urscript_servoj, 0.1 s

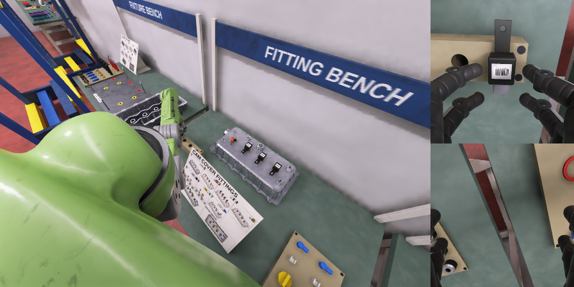R joints 78 -52 92 70 124 143 -19, 147 -493 168, 0 0 -100, 42 91 0, 126, tips 18 -74 147, 18 74 147, -18 74 147, -18 -74 147. L joints 49 34 34 21 35 -110 -111, 451 632 100, 0 0 -100, 12 99 0, 41, tips 18 29 147, 18 -28 147, -18 -28 147, -18 29 147. Torso joints 841. Base. Head 38 53. Camera 90 47 806, 47 37 -80, 61 -79 0
servoj([1.3530, -0.9042, 1.6081, 1.2295, 2.1574, 2.5008, -0.3286]) # right
rq_move(0) # right
set_thumb([0.018, -0.074, 0.147]) # right
set_index([0.018, 0.074, 0.147]) # right
set_middle([-0.018, 0.074, 0.147]) # right
set_ring([-0.018, -0.074, 0.147]) # right
servoj([0.8637, 0.6010, 0.5999, 0.3750, 0.6179, -1.9186, -1.9364]) # left
rq_move(172) # left
set_thumb([0.018, 0.029, 0.147]) # left
set_index([0.018, -0.028, 0.147]) # left
set_middle([-0.018, -0.028, 0.147]) # left
set_ring([-0.018, 0.029, 0.147]) # left
set_torso([0.841])
set_base([0.000, 0.000, 0.0000])
set_head([0.6616, 0.9248])

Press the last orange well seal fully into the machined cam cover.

servoj([0.8622, 0.6155, 0.5462, 0.3771, 0.5917, -1.8659, -1.9709]) # left
rq_move(171) # left
set_index([0.018, -0.029, 0.147]) # left
set_middle([-0.018, -0.029, 0.147]) # left
set_base([0.000, 0.000, -0.0002])
set_head([0.6593, 0.9244])
